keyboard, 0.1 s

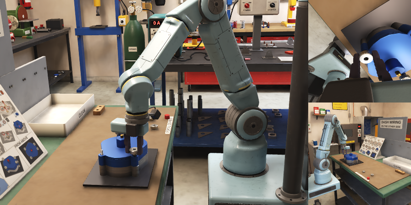R -61 458 1007, -1 100 0, -93 -1 38, 27. Base. Camera 563, -1 30 95, 100 3 0

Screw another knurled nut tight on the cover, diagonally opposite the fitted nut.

> a1 s1 e11 x27
